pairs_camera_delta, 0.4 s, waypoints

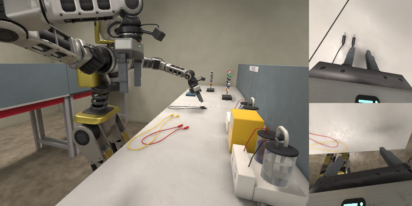R -66 -52 483, 0 97 24, -19 23 -95, 110. L 349 -23 1254, 46 86 21, 0 24 -97, 32. Base. Camera 350, 0 -97 -23

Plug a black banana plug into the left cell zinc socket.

R: position x=+0 y=+0 z=+0 | L: position x=+15 y=+18 z=+35 rotation rx=+0.1 ry=-0.4 rz=-2.7 | base forward=+0 left=+0 turn_left=+0.0
